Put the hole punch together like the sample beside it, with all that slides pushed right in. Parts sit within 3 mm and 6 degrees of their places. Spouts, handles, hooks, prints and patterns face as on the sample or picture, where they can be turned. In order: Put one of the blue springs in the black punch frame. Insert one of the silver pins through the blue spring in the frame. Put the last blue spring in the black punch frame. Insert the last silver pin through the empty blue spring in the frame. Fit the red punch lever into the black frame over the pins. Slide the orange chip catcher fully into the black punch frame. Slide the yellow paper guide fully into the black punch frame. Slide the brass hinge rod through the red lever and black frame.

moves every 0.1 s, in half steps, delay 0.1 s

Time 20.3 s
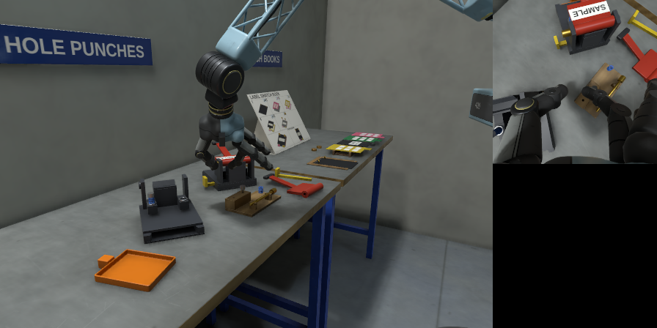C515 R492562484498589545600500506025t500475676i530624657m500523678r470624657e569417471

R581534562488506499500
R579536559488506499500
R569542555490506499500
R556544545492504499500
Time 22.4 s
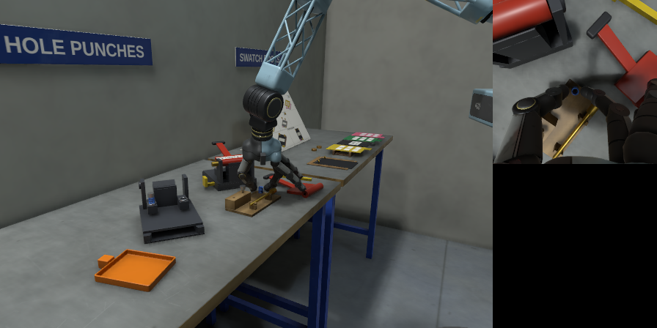C515 R512584501499595532600501502016t500479676i530624657m500518678r470624657e572421489

Rt500505500m500495500
R500498500t500501500m500499500
R502484500t500503498i500499501m500494497r500499501
R500468500t500507497i500494505m500488495r500494505
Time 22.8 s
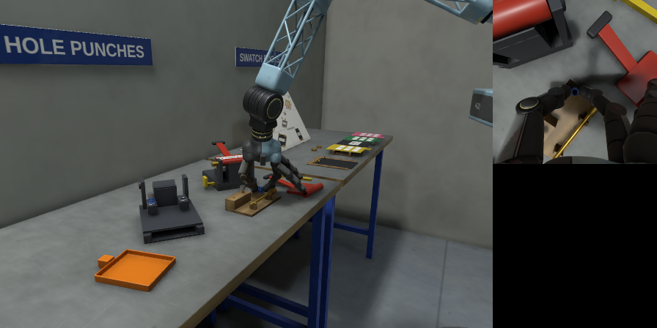C515 R512584501499595532600501502013t500481676i530624657m500517679r470624657e573420489

R498456498t500509496i500493506m500484493r500493506
R492452495500498498500t500506498i500492506m500490496r500492506
R474454480500494498500t500503499i500492506m500495498r500492506
R453456462498492498500i500492506r500492506
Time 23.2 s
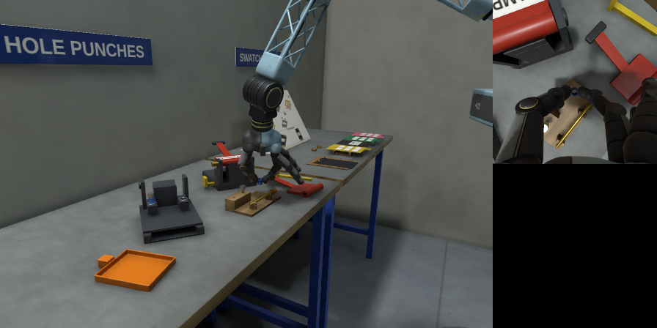C515 R510573499498595532600500504011t500482676i530615664m500515678r470616664e576414489

R439458446500490498500i500492505r500492505
R429458437500488498500i500492505m500494498r500492505
R424460433500488498500r500492505
R422462433500488498500i500494503
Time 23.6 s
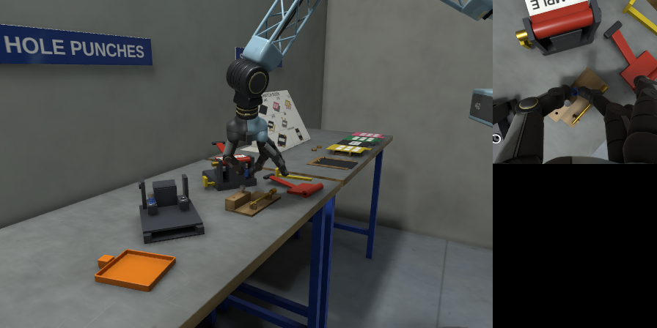C515 R495564486497595531599498513011t500481676i530607670m500516678r470606670e574415484

R422466433500486498500t500504499m500493498r500496502
R422470433500486498500m500494498
R420478432500488500500i500498501m500492497r500498501
R418484430500488500500m500494498e465544467
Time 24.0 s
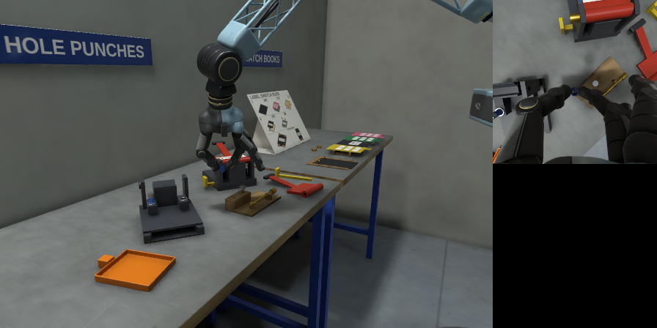C515 R480558473496595531598497521011t500481676i530602672m500516678r470602672e567422477

R420496428500486500500t500505498m500492497r500498501e461554464
R424510435502486500500t500506498i500497502m500491497r500497502
R442534451502490500500t500507497i500495503m500490496r500495502
R465554471500494500500m500488495r500495502
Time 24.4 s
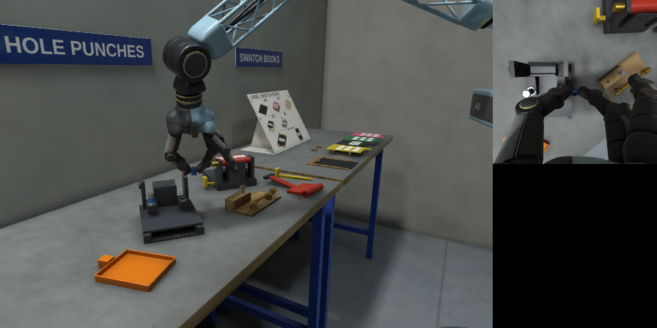C515 R463558459495595531595495530011t500482676i530600674m500515678r470600674e559435468

R485556489t500508497i500496502m500487495
R496542498t500508497m500486494r500498501
R502522500t500507497i500498501m500489495
Rt500504498m500493497
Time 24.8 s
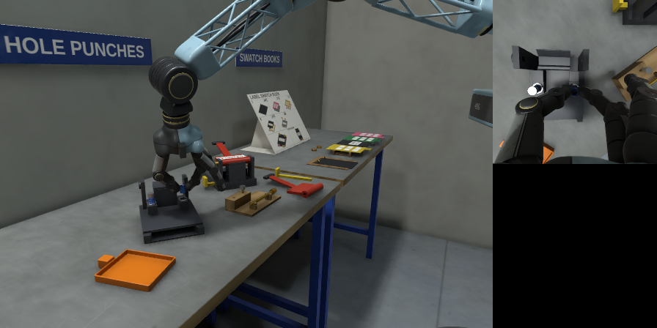C515 R460569456494595531595495532010t500482675i530596676m500515678r470595676e555442467

Rt500503499i500502499m500495498r500502499
Ri500504498r500504498
Ri500505497r500506498
Ri500505497r500505498
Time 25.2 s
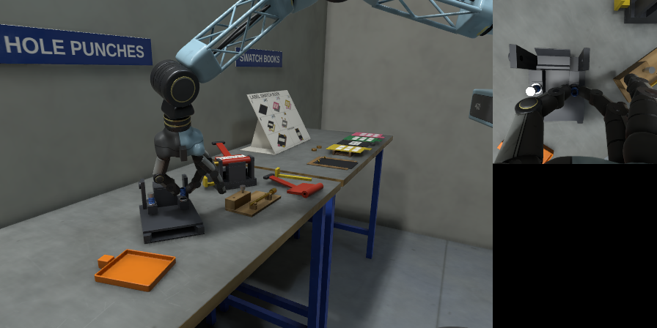C515 R460569456494595531595496532011t500481675i530598675m500516678r470599674e556441467

hold
hold
R500508502500498502500
R500514502
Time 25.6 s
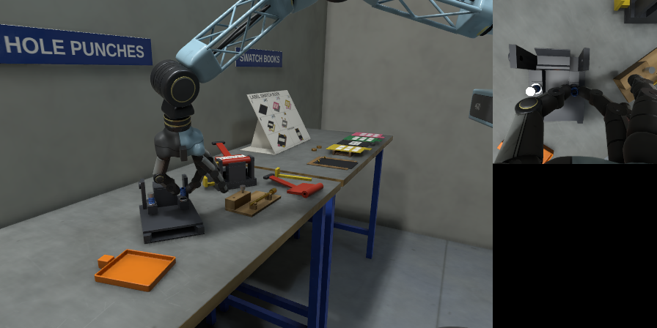C515 R460569456493595531594496533011t500481675i530601673m500516678r470601673e556441467

R502516502502500502500
R500512500i500501500r500501499
R500506500
hold
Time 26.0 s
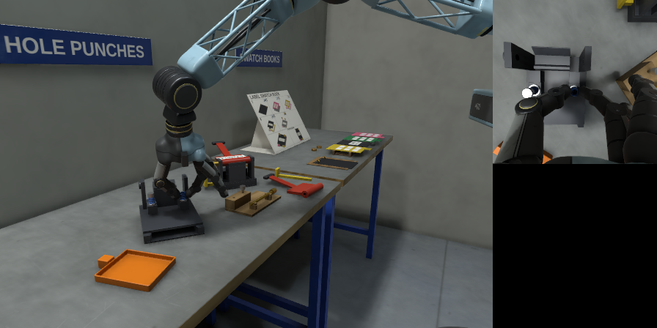C515 R460572457492595532595497532011t500481675i530603672m500516678r470602673e555442466

hold
hold
R500500500500496500500t500503499m500496499
R502500500500494500500t500501500m500499500
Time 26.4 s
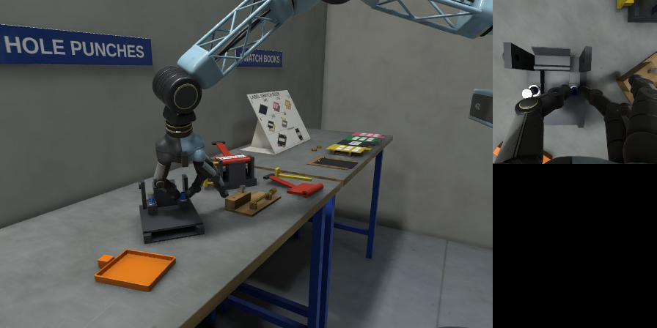C515 R460572457492595531594497533011t500481675i530603673m500516678r470602672e555442467

Rt500499500m500501500
hold
Rt500499500
R500496500t500499500m500501500
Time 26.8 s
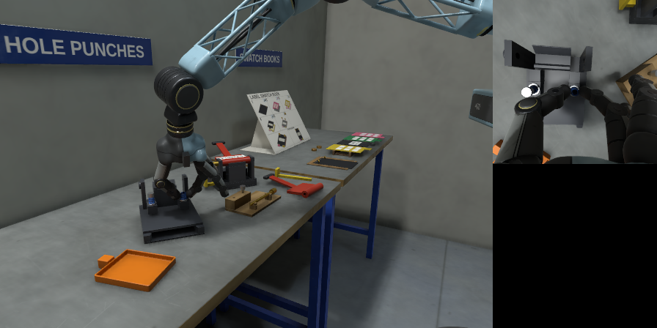C515 R460572457492595531594497535014t500480676i530603673m500517678r470602672e555442467

R500480496t500496500m500503500
R502464496t500498500i500501499m500501500r500501499
R520452504504496502500t500496500i500507496m500504500r500507496
R539452516508488505500t500496500i500514491m500505500r500513492
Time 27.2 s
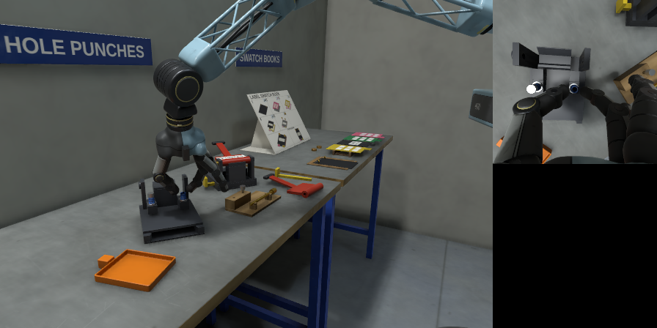C515 R463564457489594533593497537020t500477676i530606670m500520678r470606670e558436467

R560464530513476507500i500515490r500513491
R573478539517468510500i500514490r500512491e548410504
R580490543517464512500i500509493r500509493e550414499
R582496544517464514500i500506495r500508494e549420486
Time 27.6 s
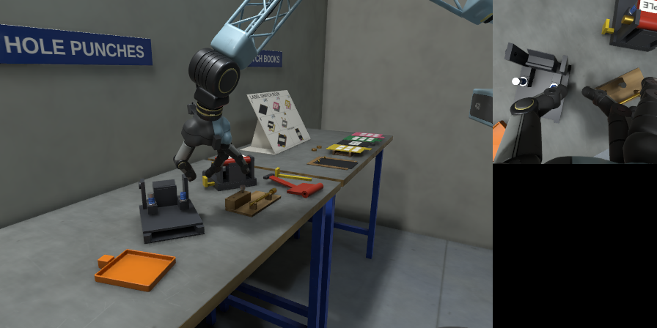C515 R476560464475589539583499555026t500474676i530622659m500524678r470619661e568417467

R579500541515466513500r500506496e543432466
R563502534511472511500i500503497e531450465
R552504529509478509500e522468482
R546506528509480507500
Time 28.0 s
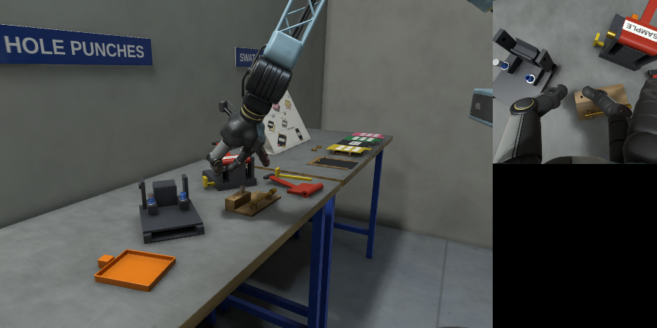C515 R491561472459582539569500572027t500474676i530622659m500524678r470625657e575405462

R545508530509480509500i500504497
R546518528507480509500e509502551
R542526528505480511500i500502498e504516571
R536530527505480511500e498522568
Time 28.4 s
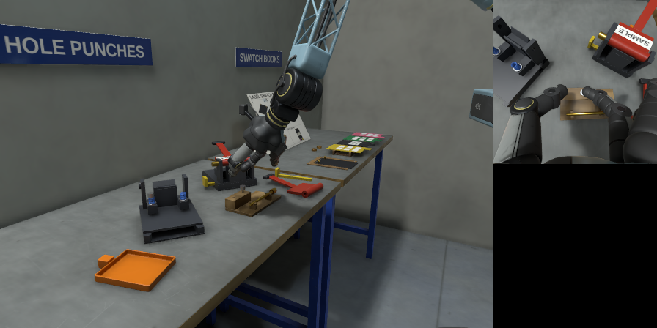C515 R501565479447577536556500583027t500474676i530625657m500524678r470625657e577405471

R518534518503486506500
R499534510
R494524503
hold
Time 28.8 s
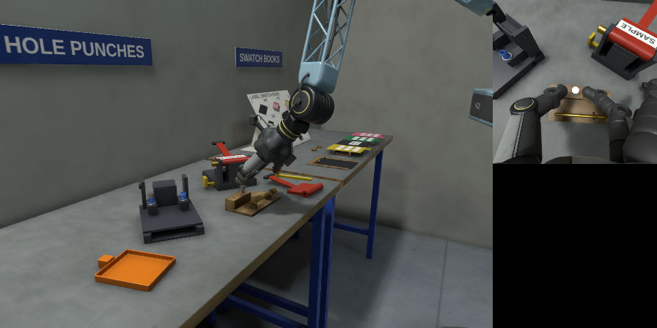C515 R502571481444575535553500585027t500474676i530625657m500524678r470625657e575411477

hold
hold
hold
hold
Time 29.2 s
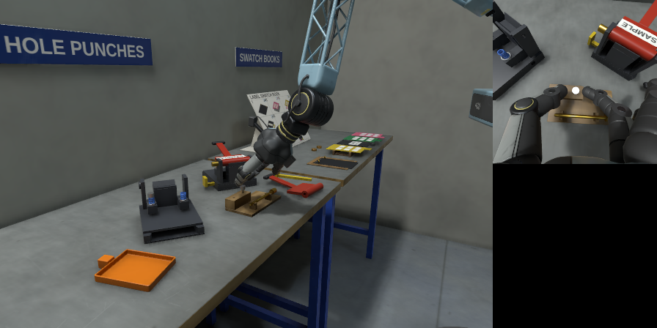C515 R502571481444575535553500585027t500474676i530625657m500524678r470625657e574411477

hold
R498510504
R497522506500502502500
R497526506
R495522506t500502500m500498500
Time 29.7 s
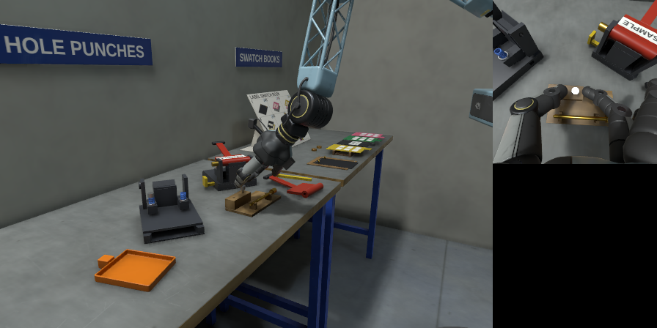C515 R501575482444575535554501584027t500474676i530625657m500524678r470625657e572414478

R495520506t500505500m500495500
R495518506m500495500
Rt500505500m500495500
R500502500t500505500m500495500
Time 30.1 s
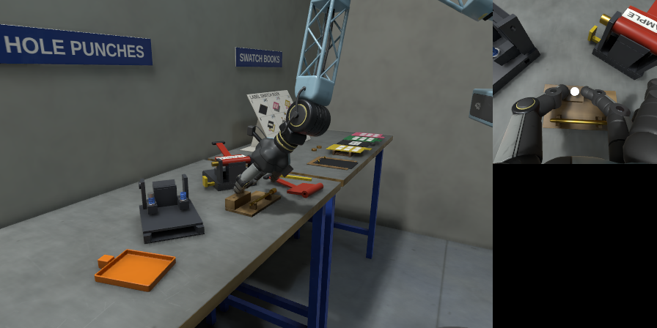C515 R501578483444575535554501584019t500478676i530625657m500520678r470625657e570418479

Rt500505500m500495500
R500498500t500505500m500495500
R500486500t500502499m500496498
R500472500t500505498i500495504m500490496r500497503
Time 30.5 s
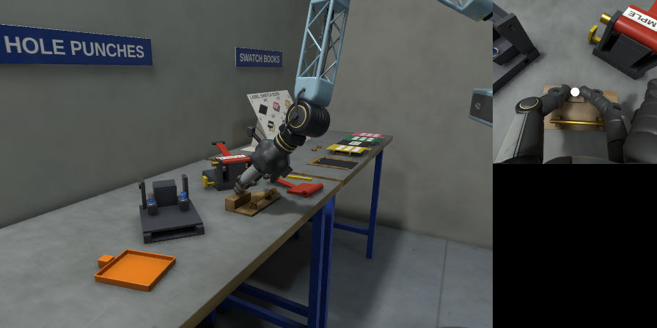C515 R500577483444575535554501584012t500482676i530625657m500517679r470625657e571417479

R500458500t500508496i500493506m500485493r500493506e524466496
R500452500t500509496i500493506r500491508
R500452500t500510496i500492506m500485494r500492506
R494454495i500492506r500492506
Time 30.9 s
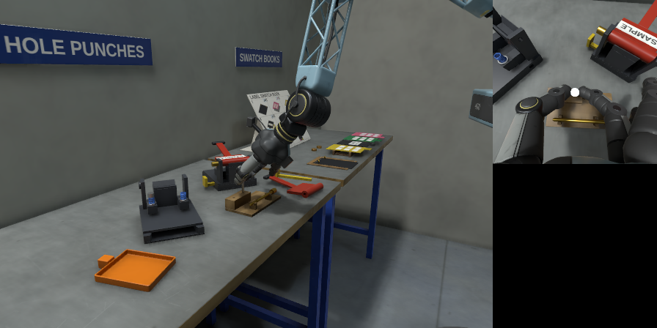C515 R501568482444575535553501584010t500482675i530617663m500516678r470616664e576409477

R479456486500496500500t500509497i500492506r500493505
R462460476500494498500i500492505r500497502
R443462463500492498500i500492505
R428466451502490498500i500492505
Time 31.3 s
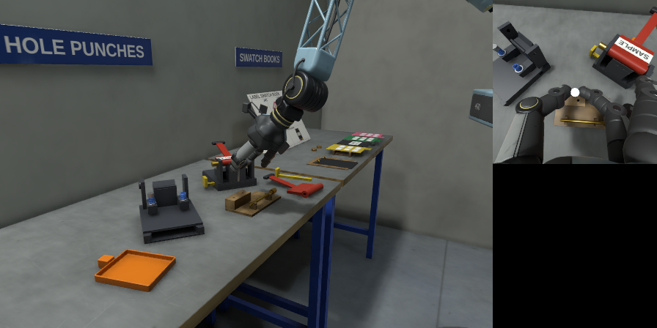C515 R495560479443575533551500586010t500482675i530608670m500516678r470606671e579403470

R421472445502488500500i500492505
R419478444502488500500e484508460
R419482446502488500500e479516462
R419488444502488500500e478520460
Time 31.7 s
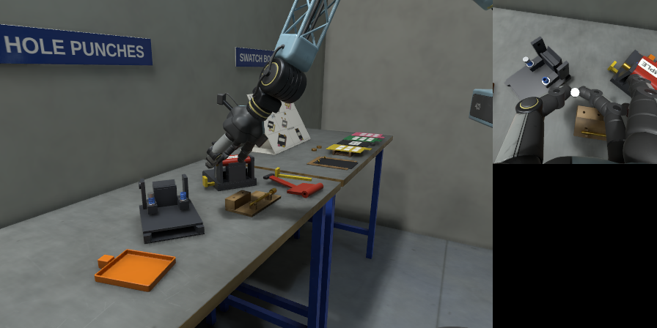C515 R475554466440575529542499591010t500482676i530600675m500516678r470605672e576405461

R428504449500490500500e471530465
R440518458500492500500e468536475
R464528477
R487530491
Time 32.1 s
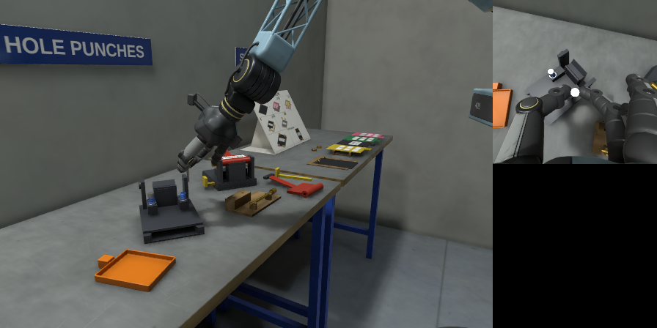C515 R462557457439575525537498593010t500482676i530599675m500516678r470605672e570411454

R500520500
hold
R502500502500498500500
hold
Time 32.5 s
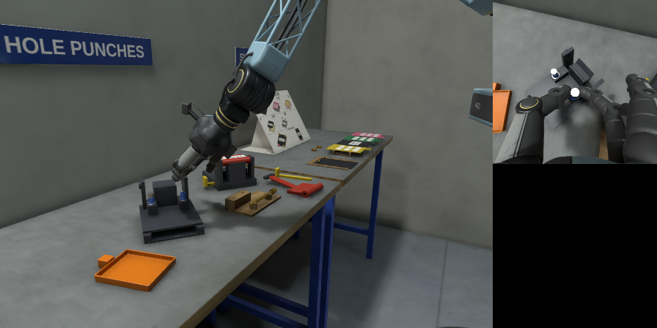C515 R462559457439575525537499593010t500482676i530599675m500516678r470605672e568413455

hold
R500502500
R500506500
R500510500498500498500
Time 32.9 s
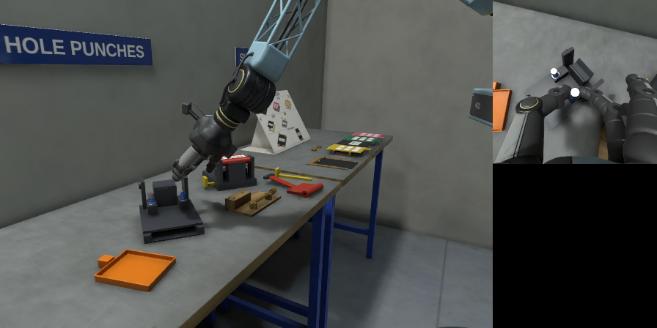C515 R462560457439575525536498593010t500482676i530599675m500516678r470605672e568414455

R500510500
R500510500
R500510502
R500512502
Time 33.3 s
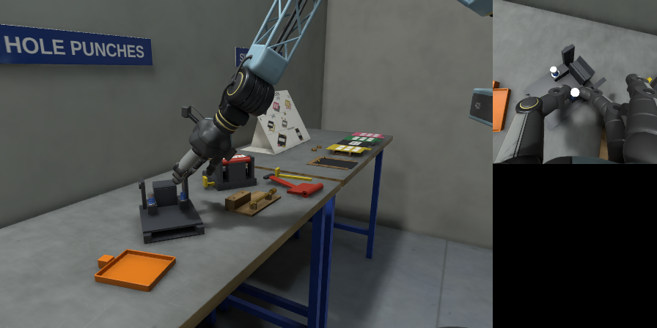C515 R462562457440576524536499593010t500482676i530599675m500516678r470605672e567415455

R500510500
R500510500
R500510500
R500512500
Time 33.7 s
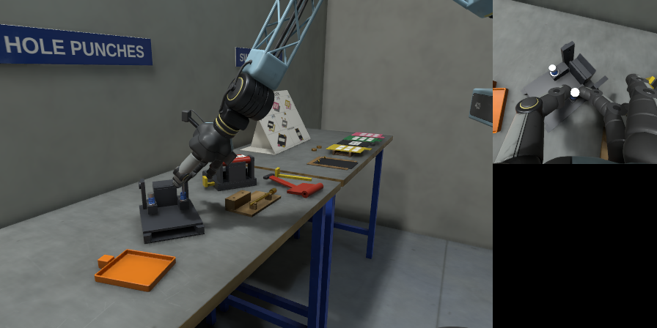C515 R462565457440576524536499593010t500482676i530599675m500516678r470605672e566417456

R500512500
R500512500
R500510500
R500510500
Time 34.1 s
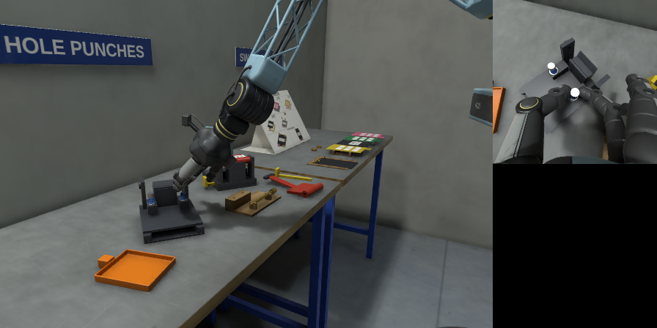C515 R462567457440576524536499593010t500482676i530599675m500516678r470605672e565419456

R502510500
R502512500
R500512500
R500510500
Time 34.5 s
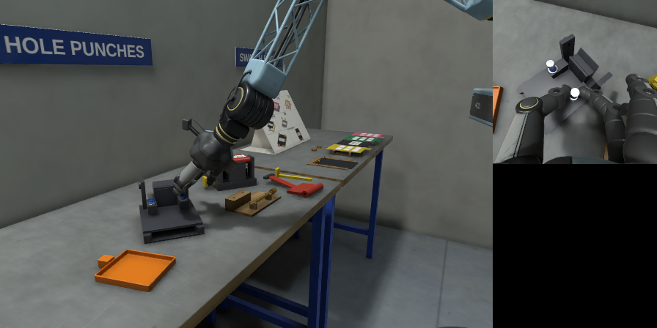C515 R462570457440576524536499593010t500482676i530599675m500516678r470605672e564421457

R500510500e497510510
R502508500
hold
R500500500
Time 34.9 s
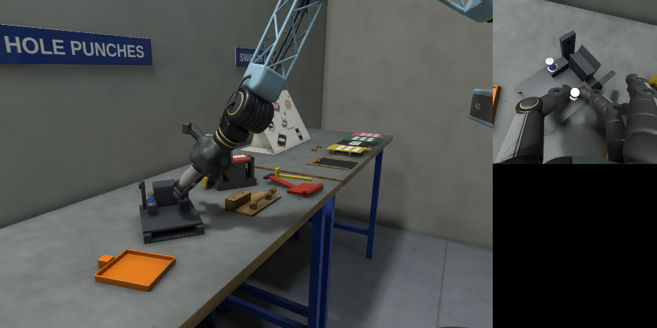C515 R462571457439576524536499593010t500482675i530599675m500516678r470605672e563422458

hold
hold
hold
hold
hold
